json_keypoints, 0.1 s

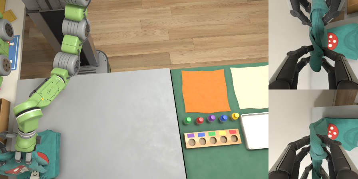R 710 -169 271, 58 13 -81, -81 0 -58, 3, tips 18 -5 147, 18 13 148, -18 12 148, -18 -7 146. L 708 -61 274, 55 -35 -76, -81 0 -58, 4, tips 19 16 146, 18 -4 144, -18 -8 145, -18 12 147. Base. Camera 761 371 1179, -32 3 -95, 10 100 0
{"right": {"points": [641.1, -184.7, 367.5, 719.7, -169.2, 277.4, 701.3, -169.3, 264.2], "thumb": [17.6, -5.4, 146.9], "index": [18.4, 13.2, 148.2], "middle": [-18.4, 12.4, 148.0], "ring": [-18.4, -7.4, 146.3]}, "left": {"points": [642.7, -18.8, 364.7, 698.5, -61.4, 266.7, 717.7, -61.4, 280.4], "thumb": [18.7, 15.9, 145.6], "index": [18.4, -3.7, 143.7], "middle": [-18.4, -8.1, 145.2], "ring": [-18.4, 11.8, 146.6]}, "base": [0.0, 0.0, 0.000]}

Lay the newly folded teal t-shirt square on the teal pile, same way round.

{"right": {"points": [652.1, -182.3, 357.8, 729.8, -166.9, 267.1, 713.6, -167.0, 255.4], "thumb": [18.6, 27.8, 124.4], "index": [18.4, -34.9, 113.0], "middle": [-18.4, -34.1, 113.8], "ring": [-18.4, 34.9, 114.0]}, "left": {"points": [653.8, -16.3, 354.8, 711.3, -58.9, 258.0, 727.6, -58.8, 269.7], "thumb": [18.7, 3.5, 140.4], "index": [18.4, 11.6, 136.2], "middle": [-18.4, 10.4, 136.4], "ring": [-18.4, -10.8, 135.8]}, "base": [-0.1, 0.1, 0.000]}
